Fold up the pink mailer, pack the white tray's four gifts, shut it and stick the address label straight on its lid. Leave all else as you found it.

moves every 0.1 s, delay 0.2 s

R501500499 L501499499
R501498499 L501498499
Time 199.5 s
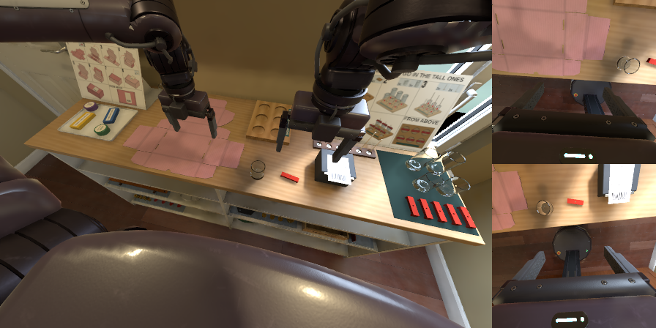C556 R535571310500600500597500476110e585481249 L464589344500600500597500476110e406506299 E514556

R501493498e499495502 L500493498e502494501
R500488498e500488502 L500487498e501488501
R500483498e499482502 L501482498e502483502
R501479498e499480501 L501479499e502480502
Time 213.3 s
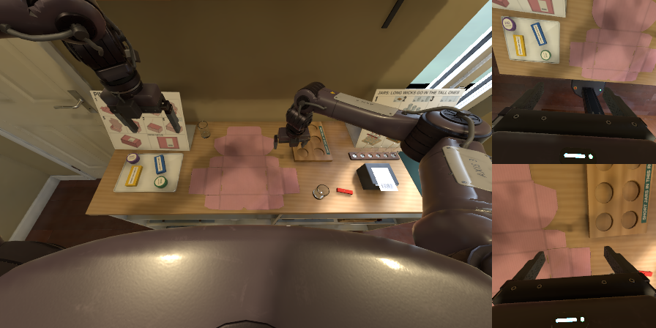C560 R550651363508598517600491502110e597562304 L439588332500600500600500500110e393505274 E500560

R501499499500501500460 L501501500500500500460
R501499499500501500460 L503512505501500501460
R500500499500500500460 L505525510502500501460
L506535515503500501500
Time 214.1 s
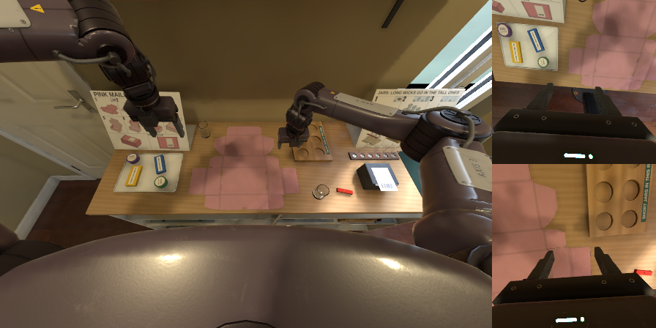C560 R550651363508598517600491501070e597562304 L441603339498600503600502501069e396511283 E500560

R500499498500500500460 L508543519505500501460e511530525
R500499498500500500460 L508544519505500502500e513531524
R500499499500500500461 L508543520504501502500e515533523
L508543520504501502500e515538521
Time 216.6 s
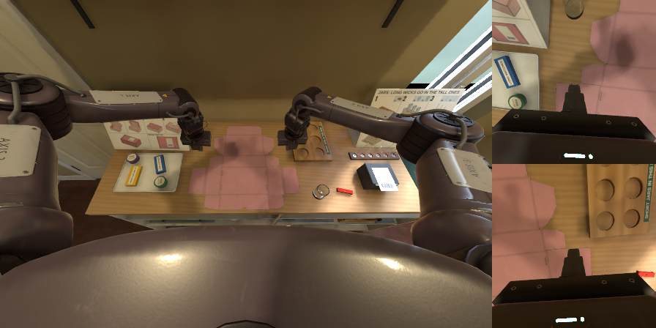C560 R550657363511598518599489501000e595565305 L450656362489598517599511501000e411548307 E500560

R498544498500500495500 L499546498501500505500
R499539498501500496500 L500539499501500504500
R499532498501499498500 L499532498
R500524498 L500524498500500501500
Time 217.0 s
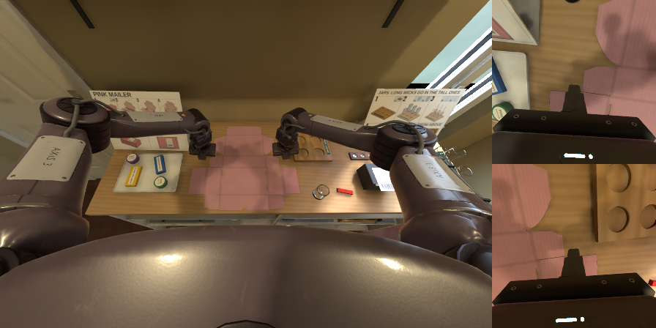C560 R549679363519597517598481501000e583576306 L449679362481597517598519501000e422565309 E500560

R500517499 L500517499
R500508499 L501508499
hold
R501503498500500499500
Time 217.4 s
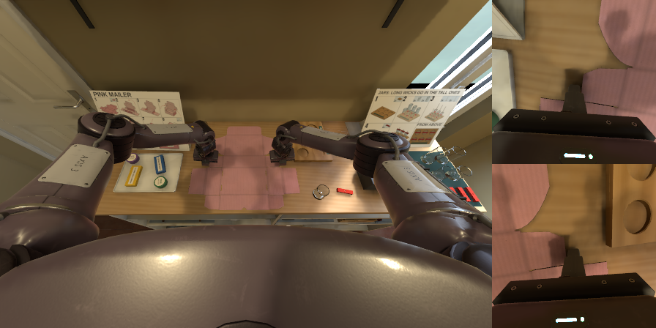C560 R549688363520596517598480501000e580580305 L450688362480597516598520501000e426571309 E500560

hold
hold
R497501498 L503502499
R494500498 L506500499
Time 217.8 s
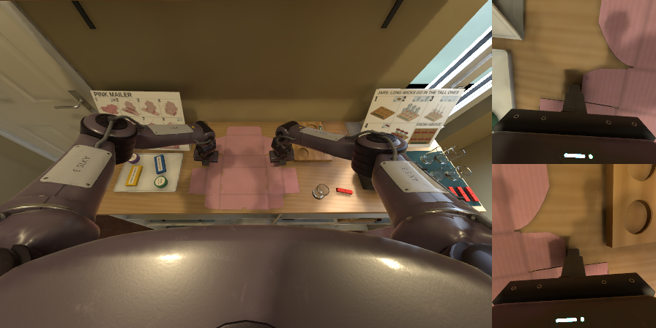C560 R549688364520596518598479501000e579580306 L450688363480596517598520501000e426571310 E500560

R492499498 L508500499
R492499498 L508500498
R496499498 L505499498e506499502
R497497499 L506498498
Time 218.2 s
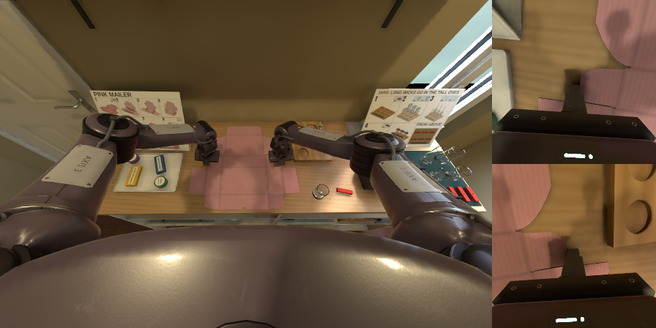C560 R548688363521596518598478501000e578580306 L451688362479596516598521501000e427571310 E500560

R496492499 L506492498
R495485498e501491504 L506485498
R492479498500500502500 L508480499501501498500
R489477498500500503500 L511478498501501497500
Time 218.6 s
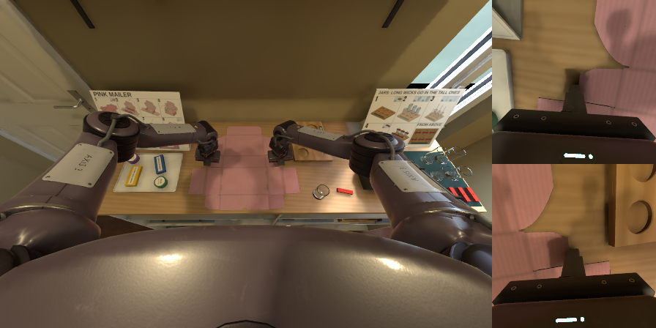C560 R547686363521596518598478501000e579579306 L451686362479596517598521501000e427568310 E500560

R484478498500500504500 L516477499500500496500
R482479499500500504500 L519479499500500496500
R479483499500500505500 L522483499500500495500
R477487499500500506500 L523487499500500494500
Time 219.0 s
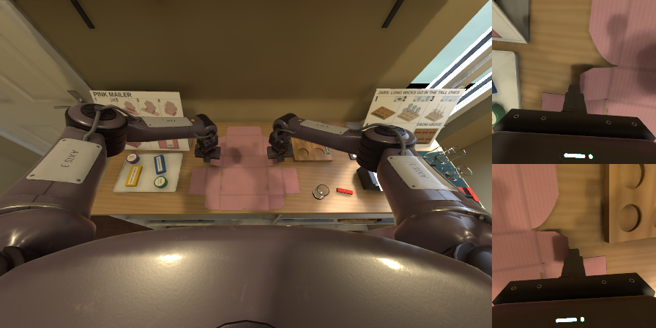C560 R544677363519597518598481501000e581575308 L455677362481597517598519501000e424564311 E500560

R475491499500500508500 L524491499500500492500e503497502
R475495499500500510500 L525496499500500491500e502498501
R476499499500500512500 L524499499500500489500
R477501498500500513500 L523500499500500486500
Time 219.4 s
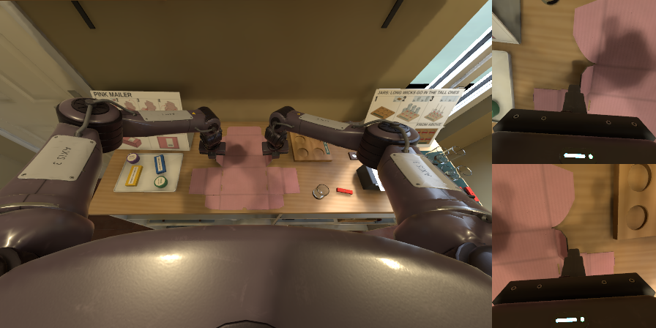C560 R536672363512598518599488501000e580574308 L463672363488598517599512501000e424562311 E500560

R478504498500500515500 L522504498500500484500
R479508498500500516500 L521508498500500484500
R481512498500500514500 L519512499501500486500
R484515499500500512500 L516515499501500488500
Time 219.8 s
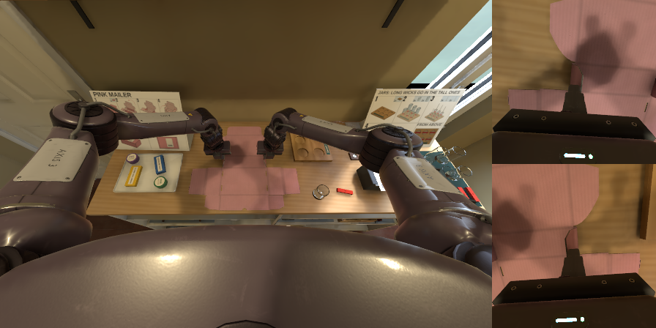C560 R525674363490598517599510501000e584578304 L474674362510598517599489502000e419565308 E500560

R488519499500500509500e494510497 L513519499500500491500
R491520499501500506500e490509500 L509521499500500494500
R495518499 L505518499
R499515499 L501514499
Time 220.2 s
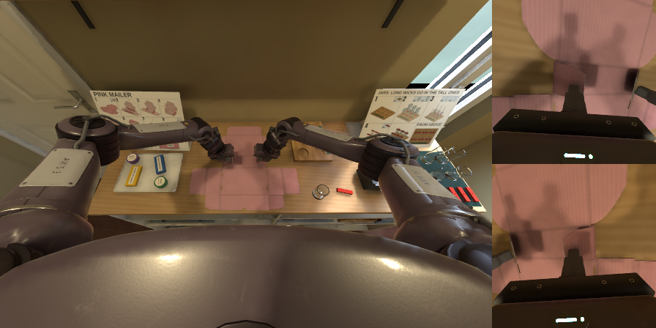C560 R518681363474595517597526501000e583582303 L481681362526595517596473501000e420572307 E500560

R500510498500500500500 L500509498
R501502497 L498503497
R504490495499500497500 L495491495499500503500e500491504
R508477490497500494500 L492478490497500506500
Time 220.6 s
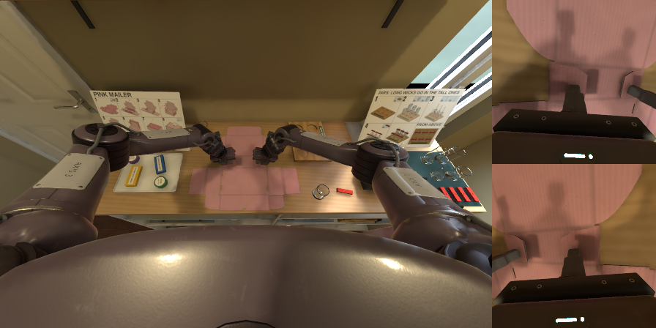C560 R517686363473595518596528501000e581584303 L482686363528594518596472501000e421575306 E500560

R512468481497500492500 L489468481497500508500
R515469470496500491500 L486468469496501510500
R517479460496500490500 L483479459496501510500
R519492454496499490500e513494496 L481492454496500510500e489491497
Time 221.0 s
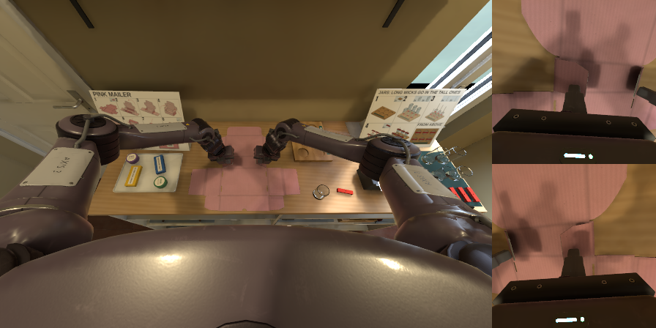C560 R521676356482597514598519500000e588579302 L478676356519597514598481502000e415565306 E500560

R524504454496499490500e512497494 L476503454496500510500e491495497
R528509458496500490500 L473509458496500510500e493500496
R530512459496500490500 L471513459496500509500e491504494
R531513460496500491500 L469513460496500509500e492505494
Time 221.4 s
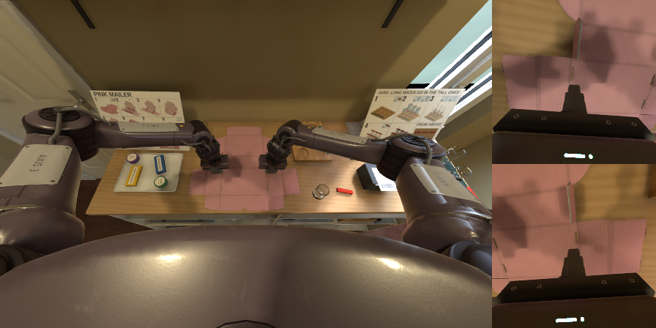C560 R530674339496600509600504500000e595578300 L469674338504600509600496502000e410563305 E500560

R531513460496500491500 L469512460496500509500
R530512461496500491500 L471512461496500509500e490512490
R525510467497500492500 L475511466497500508500e492514490
R520509474498500494500 L480508474498501506500
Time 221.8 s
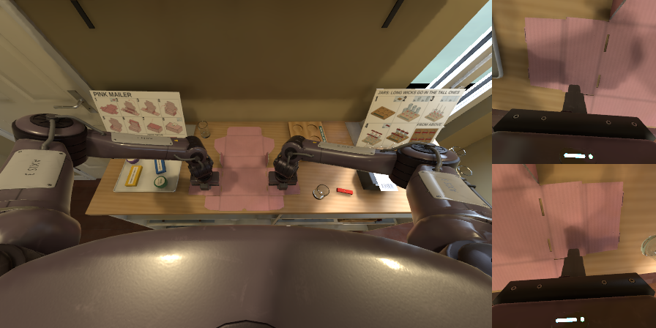C560 R544680321510599503599490500000e600579295 L456680320490600503600509502000e405566301 E500560

R511504486499500497500 L488504486
R504501495 L497501495499500501500
L500500499
hold
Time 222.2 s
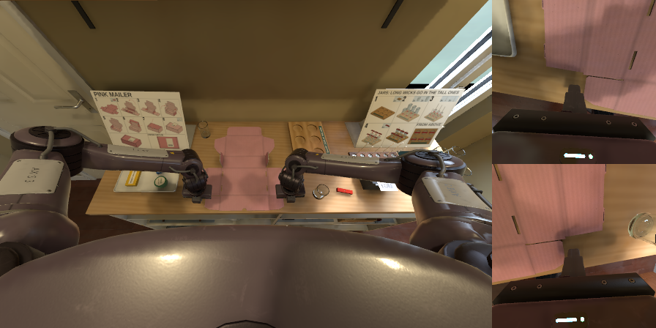C560 R551683313517599501599483501000e602580293 L449683312484599500599516501000e403569299 E500560

hold
hold
R498507497500500498500 L503507498500500502500
R497514495500500496500 L505514497500500504500
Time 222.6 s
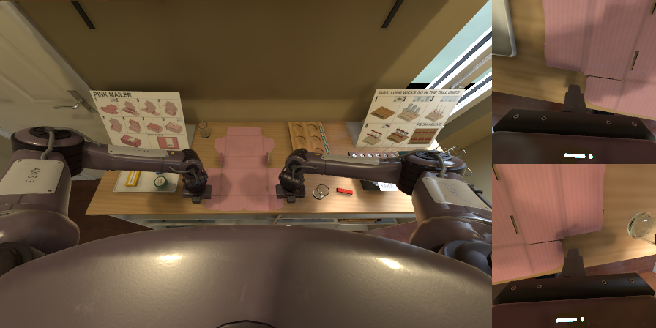C560 R551683313517599500599483501000e602580293 L449683311483599500599517501000e403569299 E500560

R497513496 L504513498
R498508499 L503508499
R496503499 L504503499
R494500498 L505500498
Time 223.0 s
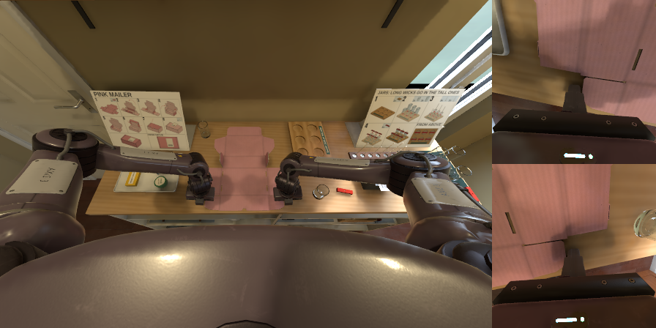C560 R550688312521598500598479501000e598583294 L450688311480598499598520501000e408572300 E500560

R494500499 L505500498
R496500500 L505500498
R497499500 L505500499
R496497500 L505498499
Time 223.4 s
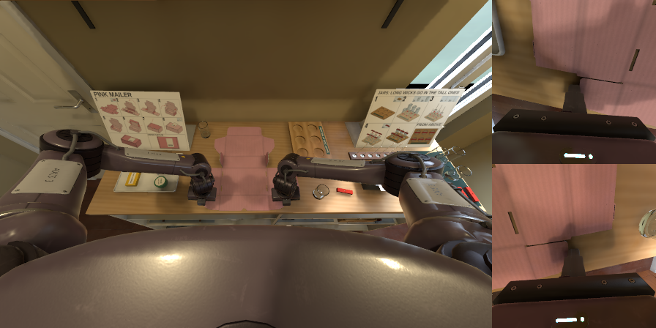C560 R549689312521598500598479501000e597584295 L451689311479598500598521501000e409573301 E500560

R496492499 L505492499
R495486499 L505486499
R493480499500500502500 L508481499
R489478499500500503500e501490506 L511478499500500497500e498488503
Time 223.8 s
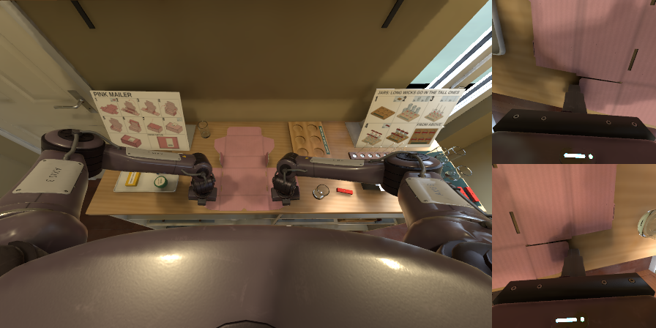C560 R548687311522598500598478501000e597584295 L452687311479598499598521501000e409572301 E500560

R485478500500500504500e497487510 L516478499500500496500
R482480500e494486513 L518480499500500496500
R479483500500500504500e492486513 L521483499500500495500
R477487500500500506500e494486511 L523487500500501494500
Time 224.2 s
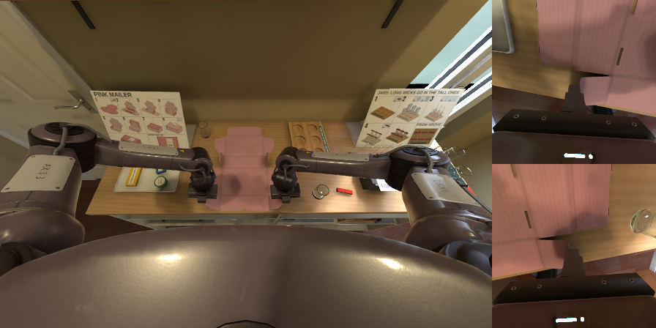C560 R545679312520598500598480501000e597580297 L455679311481598499598519501000e408569302 E500560

R475492500501497508500e498491506 L524492500500504492500
R475496501500492510500 L525496500500508490500
R475501501499489512500 L526501500500511488500
R476505501499488514500 L524505500499512487500
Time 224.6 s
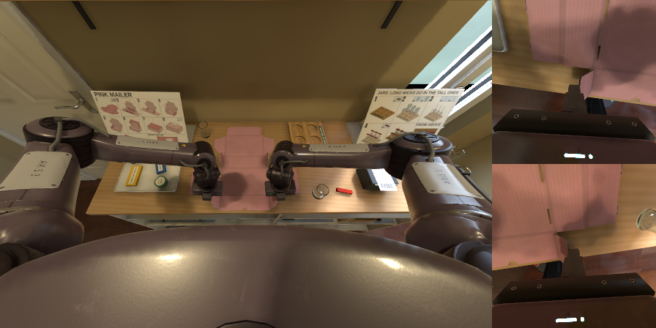C560 R535672312511599500599489504000e595574302 L465672312490599500599510497000e408566304 E500560

R477510500498492515500e512509488 L522510500498508485500
R479513500498497515500 L521514499497504484500
R483516500498499514500 L517517499498501486500
R486520500498500512500 L513520499498500489500
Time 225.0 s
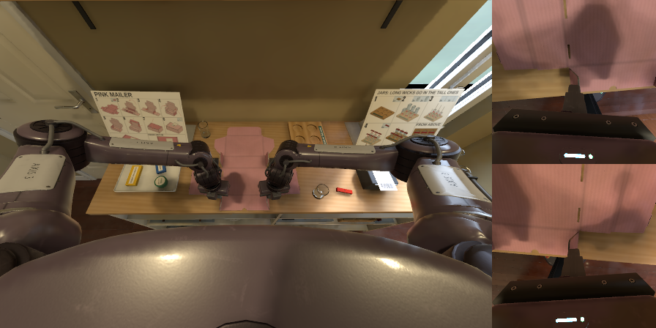C560 R526673312493600498598508517000e598576300 L474673312508600499598492484000e405567302 E500560

R491523500499501508500 L509524499498500493500
R491521499499500505500 L509521500499500495500e507511500
R495518499 L505518499500500497500e507508501
R498515498500500501500 L501514498
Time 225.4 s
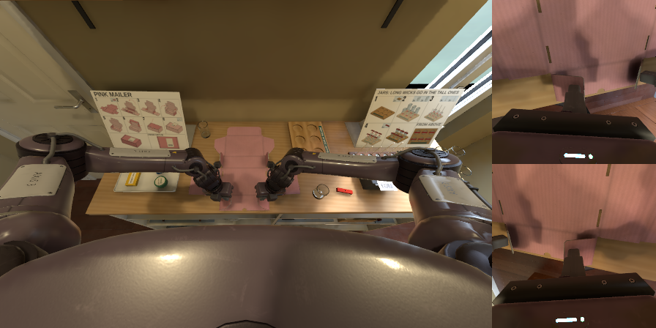C560 R519682312474597495595526517000e600582294 L482682312526596495595474484000e404574297 E500560

R500509498 L500509498
R500504498 L500505498
R500504498
hold
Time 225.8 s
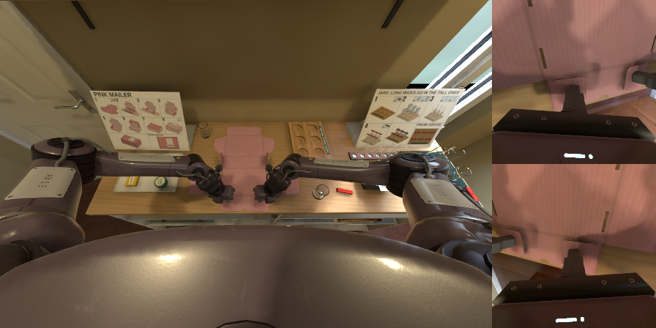C560 R517687312473596495594528518000e598584294 L483687312528596496595472484000e405576297 E500560

hold
R504491498500502498500 L497489498499498502500
R507478500500504495500 L494474498500497504500
R504468508502506493500 L492459499501496505500e490478502
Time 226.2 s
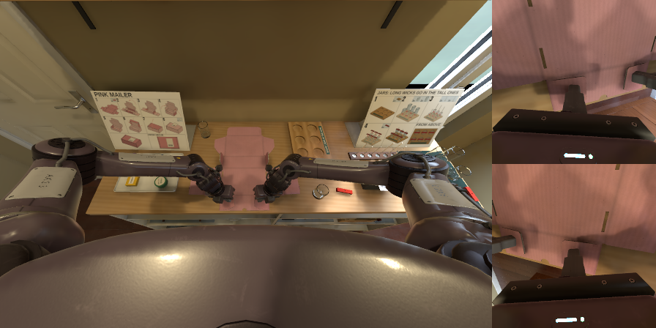C560 R518686312474596495595526516000e599583294 L482685312527596495595473485000e405575297 E500560

R500468517504507491540 L490455498501497506540e491476503
R490482529506507490540e473492523 L491469499502503504540e495482503
R482498540507506490540e458499526 L493486500502510503540
R479507545507506490540e452503522 L494495501502515502540
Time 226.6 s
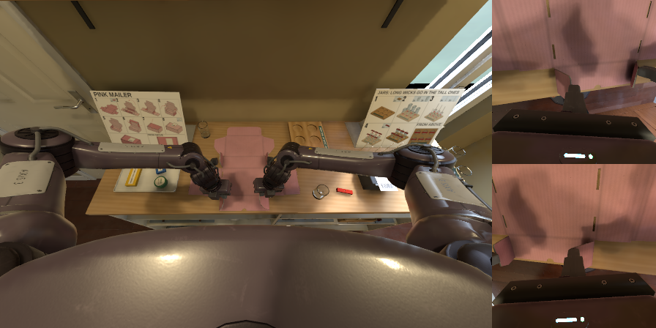C560 R517674320486599503599514508004e594579300 L478669312520598498597480486000e400566298 E500560

R480511542507505491540e452504517 L496498500502517501540
R486518528506503494540 L498499499502517501540
R493524514503502497540 L499499498502518501540
R499523504502501499534 L499498497503518501540
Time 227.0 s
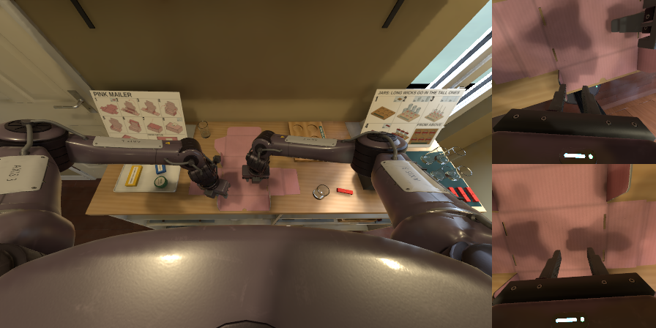C560 R510679335498599512600502502055e579580305 L477668311517598497592483466036e401564298 E500560

R501518500 L499498498503517501540
R501513499 L498499500503517501538
R500508500 L497500500502517502500
R501509500 L497500500502517502500
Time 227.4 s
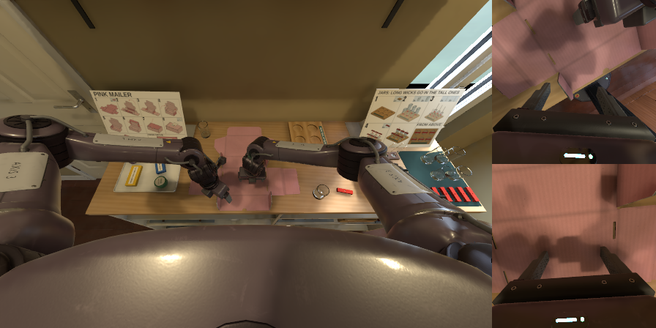C560 R509688338500599514600500501095e571585306 L475667312515599497578486439101e402562300 E500560

R501511500 L497500501502517501500e505493505
R501512499 L497501502503517501500
L497501502503518501500
L497500502502517501500
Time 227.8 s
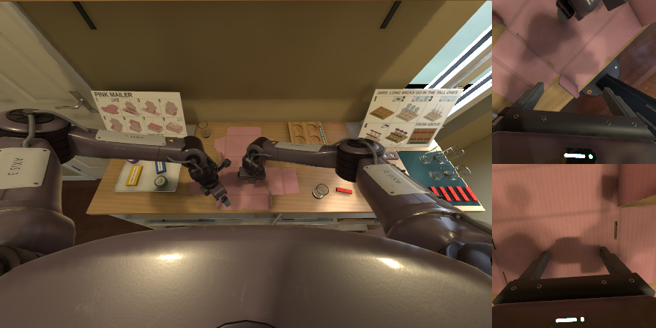C560 R508689340500599514600500501095e570585307 L474668313512599497559491420110e404560303 E500560

L496500501502517501500
R501512499500500500500 L496500501502517501500
L497500501503517501500
L497500501503517501500
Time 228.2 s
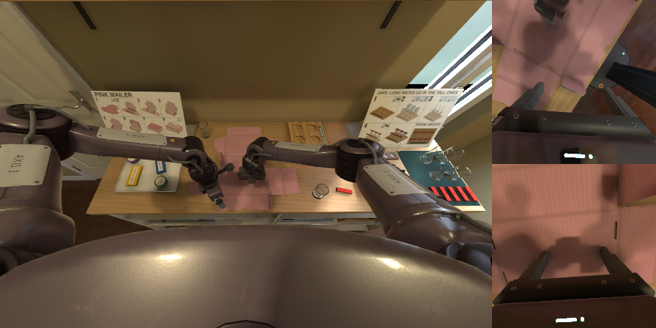C560 R508688340500599514600500501095e570585307 L472668313510600497536494407110e405558304 E500560

L497500501502518501500e504493504
L497500501502518501500
L497500501502516501500
L498500501501509500500
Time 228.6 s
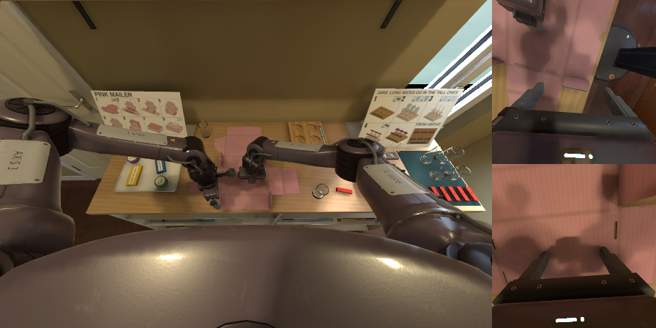C560 R508688340500599514600500501095e570585307 L471668314508600499509498400110e406555306 E500560

L499500500501503500500
hold
hold
hold
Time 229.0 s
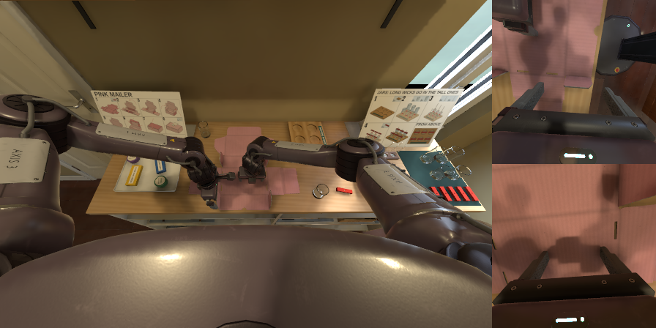C560 R508688340500599514600500501095e571585307 L471668314507600500501500400110e406555306 E500560

hold
L499501501
L499501502
hold
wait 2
